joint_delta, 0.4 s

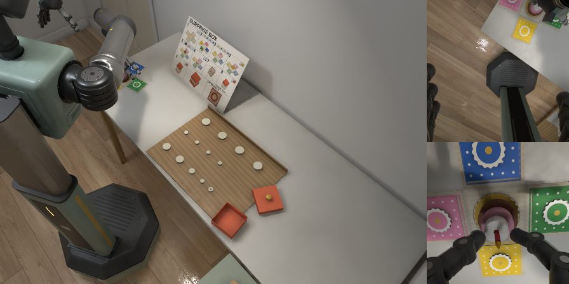R joints 85 -11 -117 48 -67 13 -102, 589 55 68, 0 0 -100, -27 -96 0, 26, tips 0 -23 145, 23 101 130, 0 21 146, -23 101 130. L joints 132 39 -108 118 -84 32 -105, 449 184 396, 0 0 -100, 0 -100 0, 126, tips 0 76 145, 23 -74 147, 0 -74 147, -23 -74 147. Torso joints 806. Base. Camera -494 -779 1252, 55 17 -82, 31 -95 1

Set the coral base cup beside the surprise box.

R504502503506497500502501t500500500i500501499m500500500r500501499 B500500500
